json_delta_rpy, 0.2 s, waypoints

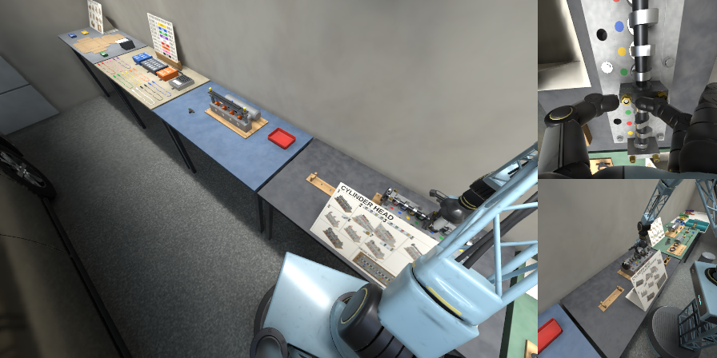R 555 -317 154, 0 0 -100, 88 -48 1, 24, tips 0 -25 158, 30 123 158, 0 22 160, -30 125 157. Base. Camera 8 228 938, 54 20 -82, 35 -94 0

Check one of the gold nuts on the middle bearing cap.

{"arm": {"position": {"x": 2.3, "y": -0.3, "z": 13.9}, "rotation": {"roll": 0.0, "pitch": 0.0, "yaw": 1.0}, "thumb": {"thumb_x": 0.0, "thumb_y": 0.7, "thumb_z": 0.0}, "index": {"index_x": 0.0, "index_y": 1.7, "index_z": -1.2}, "middle": {"middle_x": 0.0, "middle_y": 0.5, "middle_z": -0.2}, "ring": {"ring_x": 0.0, "ring_y": 0.0, "ring_z": 0.2}}, "base": {"forward": -0.1, "left": -0.2, "turn_left": 0.0}}
